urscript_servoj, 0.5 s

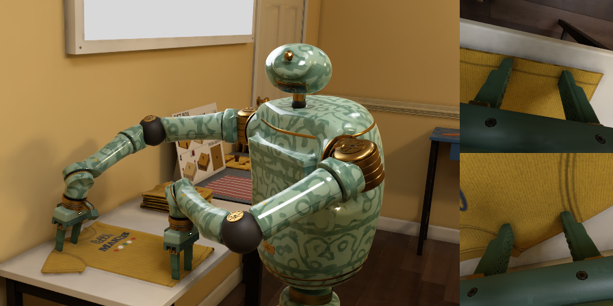R joints 93 41 -107 68 -121 78 -119, 614 -365 16, 14 -16 -98, 79 62 1, 55. L joints 74 -1 -89 92 104 -116 77, 377 -72 15, -1 3 -100, 80 60 1, 54. Torso joints 280. Base. Camera 958 1232 685, -46 -85 -23, -88 47 4
servoj([1.6304, 0.7222, -1.8603, 1.1841, -2.1195, 1.3673, -2.0765]) # right
rq_move(127) # right
servoj([1.2948, -0.0088, -1.5482, 1.6058, 1.8102, -2.0167, 1.3507]) # left
rq_move(129) # left
set_torso([0.280])
set_base([0.000, 0.000, 0.0000])

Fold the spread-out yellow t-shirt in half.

servoj([1.6314, 0.7540, -1.8650, 1.2246, -2.1289, 1.3622, -2.0631]) # right
rq_move(173) # right
servoj([1.2894, -0.0274, -1.5598, 1.6069, 1.8036, -2.0113, 1.3701]) # left
rq_move(171) # left
set_base([0.000, 0.000, -0.0002])
